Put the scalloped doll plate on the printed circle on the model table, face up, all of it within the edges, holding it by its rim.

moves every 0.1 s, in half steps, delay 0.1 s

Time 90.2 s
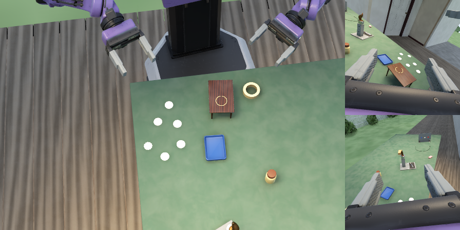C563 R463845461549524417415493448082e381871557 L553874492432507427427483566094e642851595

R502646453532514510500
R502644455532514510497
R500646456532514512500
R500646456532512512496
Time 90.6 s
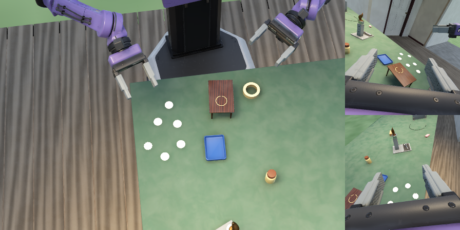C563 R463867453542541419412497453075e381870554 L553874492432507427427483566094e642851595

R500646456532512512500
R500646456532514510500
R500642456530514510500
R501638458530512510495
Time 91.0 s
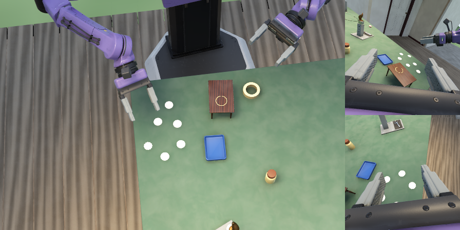C563 R463890446534556425409499458071e384867546 L553874492432507427427483566094e642851595

R501626462527512509500
R502612466523510507500
R501592474519508506500e524504453
R499574478e524504463
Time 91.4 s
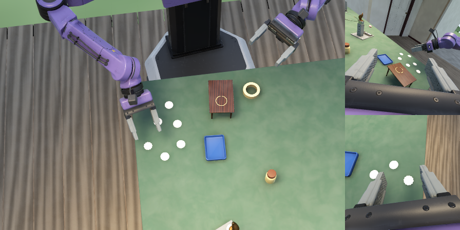C563 R464910440526568432407500464066e388865537 L553874491432507427427483566094e642851595

R500552486506504503500e513508476
R499530492502502502500
hold
hold
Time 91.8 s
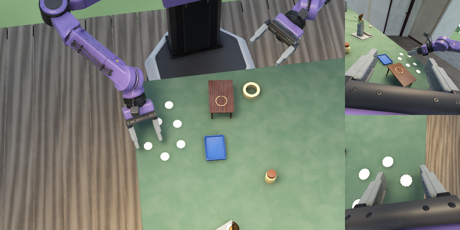C563 R464918438524571434406500466066e391866532 L553874491432507427427483566094e642851595

hold
R500500500500500500487
R500510496
R497518494500500500479
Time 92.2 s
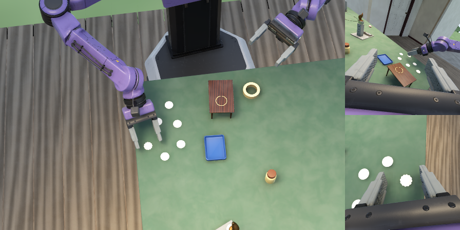C563 R463918438524571434406500466053e391866532 L553874492432507427427483566094e642851595

R497526492
R497526494500500500495
R500522496
R500518498
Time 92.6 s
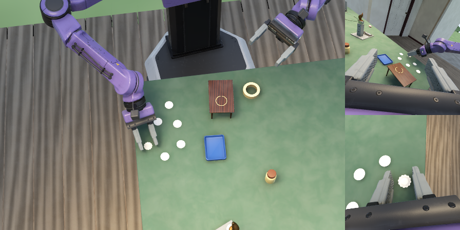C563 R463922436524571434406500466039e392866531 L553874491432507427427483566094e642851595

R500512500
hold
hold
hold
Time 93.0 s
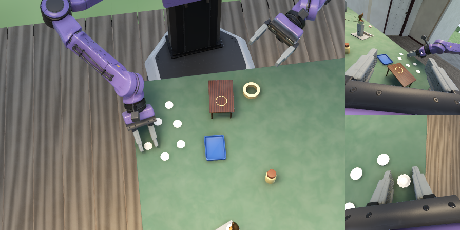C563 R463924436524571434406500466039e392867530 L553874491432507427427483566094e642851595

hold
R500500500500500500492
hold
hold
hold
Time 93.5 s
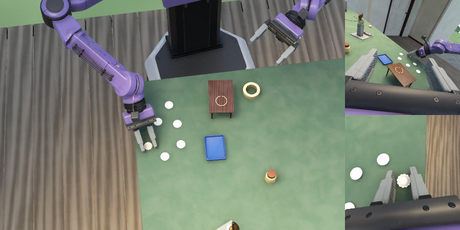C563 R463924436524571434406500466031e392867530 L553874492432507427427483566094e642851595

R500500500500500500494
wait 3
R500500500500500500497
hold
hold
R504484503
R513468506
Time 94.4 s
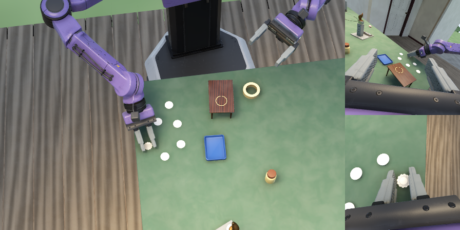C563 R463924436524571434406500466027e392867530 L553874492432507427427483566094e642851595

R533448518
R552440530
R578436543
R597440552
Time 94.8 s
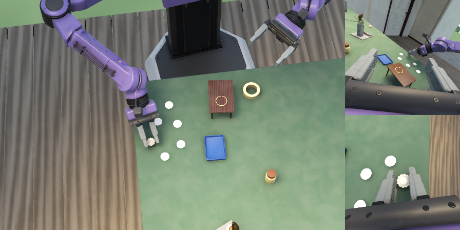C563 R466919438524571434406500466027e392865530 L553874491432507427427483566094e642851595

R612446560
R619456566
R623462567
R624470569
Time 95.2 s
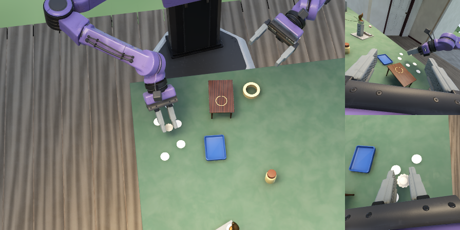C563 R480910446524571434406500466027e397861524 L553874492432507427427483566094e642851595

R623474567
R619482568
R611488563
R600494556e583478451
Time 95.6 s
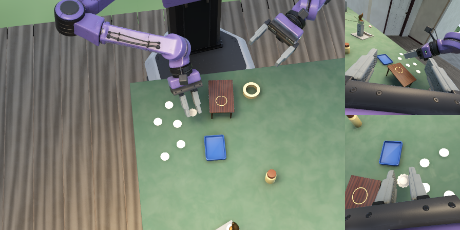C563 R502905458524571434406500466027e408855515 L553874491432507427427483566094e642851595

R587502548e577488458
R574508541
R559512533
R543514525
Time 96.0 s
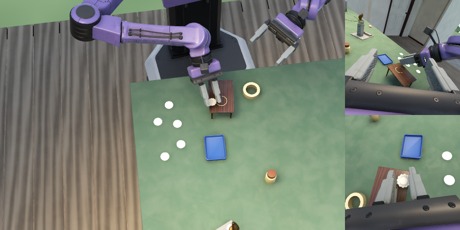C563 R515904465524571434406500466027e421852508 L553874492432507427427483566094e642851595

R526510517
R513506508
hold
hold
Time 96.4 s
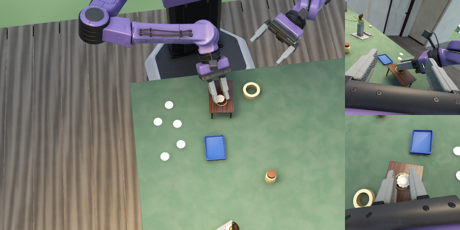C563 R522906469524571434406500466027e426852505 L553874492432507427427483566094e642851595

hold
R504506500
R506510497
R506514497
R504514498
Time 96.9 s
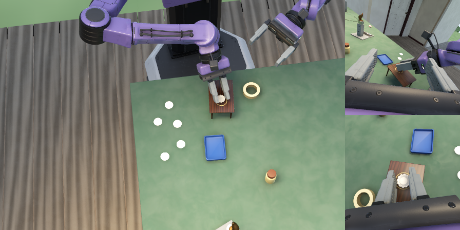C563 R522907469524571434406500466027e427852505 L553874492432507427427483566094e642851595

hold
R500508500
hold
hold
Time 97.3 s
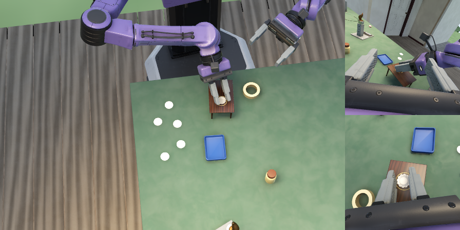C563 R523909469524571434406500466027e427853505 L553874492432507427427483566094e642851595

hold
R498500500
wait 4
R500502500500500500511
hold
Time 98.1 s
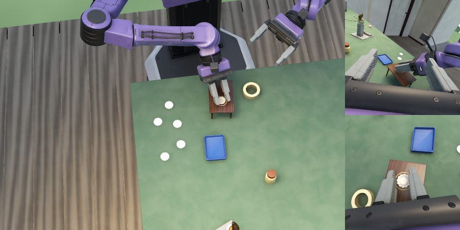C563 R523909469524571434406500466027e427853505 L553874492432507427427483566094e642851595

hold
hold
R500492500
R500474502
R499450506500500500508
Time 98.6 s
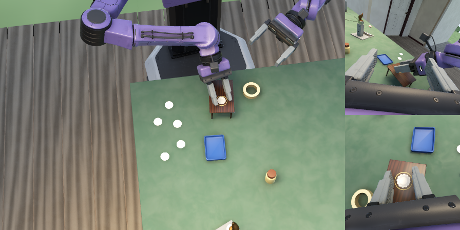C563 R523909469524571434406500466038e427853505 L553874492432507427427483566094e642851595

R496424515
R491410523500500500506
R488406532
R486414536500500500504
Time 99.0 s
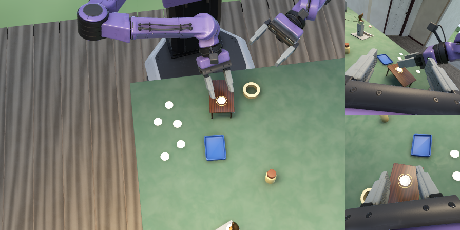C563 R522898471524571434406500466052e426849506 L553874492432507427427483566094e642851595

R486426536
R490446530
R494468519
hold
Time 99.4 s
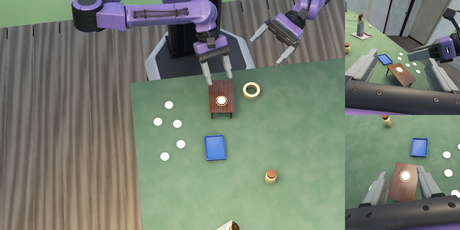C563 R520887476524571434406500466056e423843510 L553874492432507427427483566094e642851595

hold
hold
hold
hold
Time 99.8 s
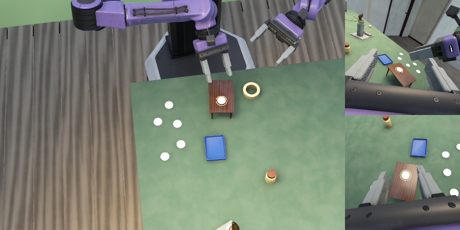C563 R520886477524571434406500466056e423842510 L553874491432507427427483566094e642851595

hold
hold
hold
hold
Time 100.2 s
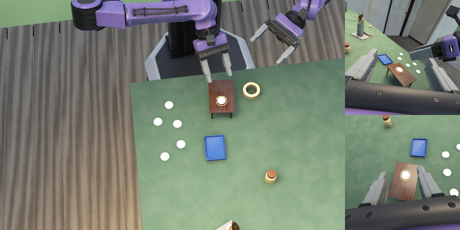C563 R520886477524571434406500466056e423842510 L553874491432507427427483566094e642851595

hold
hold
hold
hold
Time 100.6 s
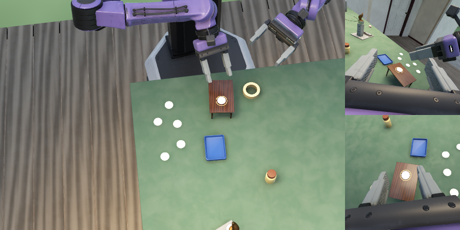C563 R520886477524571434406500466056e423842510 L553874492432507427427483566094e642851595

done
